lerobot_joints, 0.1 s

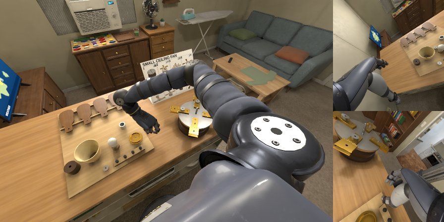R joints 78 33 -102 88 -82 103 30, 436 -212 141, 0 1 -100, -89 -45 0, 38, tips 14 20 124, 24 73 125, 6 74 125, -10 40 66, -22 39 59. L joints 66 94 -38 138 86 -82 46, 380 331 432, 0 0 -100, -100 0 0, 96, tips 15 12 123, 21 -106 124, 4 -106 125, -13 -107 122, -28 -104 102. Torso joints 866. Base. Head -40 50. Camera 109 -49 715, 49 -41 -77, -64 -77 0
{"right_j1.pos": 77.5, "right_j2.pos": 33.1, "right_j3.pos": -102.3, "right_j4.pos": 87.9, "right_j5.pos": -81.7, "right_j6.pos": 102.6, "right_j7.pos": 29.9, "right_grip.pos": 40, "right_thumb_x.pos": 14.5, "right_thumb_y.pos": 20.2, "right_thumb_z.pos": 124.4, "right_index_x.pos": 24.2, "right_index_y.pos": 73.3, "right_index_z.pos": 125.3, "right_middle_x.pos": 6.3, "right_middle_y.pos": 74.0, "right_middle_z.pos": 125.0, "right_ring_x.pos": -10.1, "right_ring_y.pos": 40.1, "right_ring_z.pos": 65.9, "right_little_x.pos": -21.5, "right_little_y.pos": 39.1, "right_little_z.pos": 59.2, "left_j1.pos": 66.5, "left_j2.pos": 93.6, "left_j3.pos": -37.9, "left_j4.pos": 138.2, "left_j5.pos": 85.8, "left_j6.pos": -82.1, "left_j7.pos": 46.5, "left_grip.pos": 100, "left_thumb_x.pos": 15.0, "left_thumb_y.pos": 12.0, "left_thumb_z.pos": 123.1, "left_index_x.pos": 21.1, "left_index_y.pos": -105.7, "left_index_z.pos": 124.2, "left_middle_x.pos": 4.0, "left_middle_y.pos": -106.2, "left_middle_z.pos": 125.3, "left_ring_x.pos": -12.5, "left_ring_y.pos": -106.9, "left_ring_z.pos": 121.5, "left_little_x.pos": -28.1, "left_little_y.pos": -104.4, "left_little_z.pos": 102.2, "t1.pos": 866.4, "forward.pos": 0.0, "left.pos": 0.0, "turn_left.pos": 0.0, "pan.pos": -39.8, "tilt.pos": 50.5}

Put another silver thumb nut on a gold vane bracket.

{"right_j1.pos": 81.1, "right_j2.pos": 22.6, "right_j3.pos": -109.7, "right_j4.pos": 87.7, "right_j5.pos": -84.2, "right_j6.pos": 101.0, "right_j7.pos": 20.9, "right_grip.pos": 40, "right_thumb_x.pos": 14.9, "right_thumb_y.pos": 20.3, "right_thumb_z.pos": 124.1, "right_index_x.pos": 24.2, "right_index_y.pos": 73.4, "right_index_z.pos": 125.3, "right_middle_x.pos": 6.2, "right_middle_y.pos": 74.1, "right_middle_z.pos": 124.9, "right_ring_x.pos": -10.2, "right_ring_y.pos": 40.0, "right_ring_z.pos": 65.6, "right_little_x.pos": -21.2, "right_little_y.pos": 39.1, "right_little_z.pos": 58.6, "left_j1.pos": 66.6, "left_j2.pos": 93.6, "left_j3.pos": -37.7, "left_j4.pos": 138.1, "left_j5.pos": 86.0, "left_j6.pos": -82.3, "left_j7.pos": 46.4, "left_grip.pos": 100, "left_thumb_x.pos": 15.0, "left_thumb_y.pos": 12.0, "left_thumb_z.pos": 123.1, "left_index_x.pos": 21.1, "left_index_y.pos": -105.6, "left_index_z.pos": 124.2, "left_middle_x.pos": 4.0, "left_middle_y.pos": -106.2, "left_middle_z.pos": 125.3, "left_ring_x.pos": -12.6, "left_ring_y.pos": -106.9, "left_ring_z.pos": 121.5, "left_little_x.pos": -28.2, "left_little_y.pos": -104.4, "left_little_z.pos": 102.2, "t1.pos": 865.1, "forward.pos": 0.0, "left.pos": 0.0, "turn_left.pos": 0.0, "pan.pos": -39.8, "tilt.pos": 50.4}
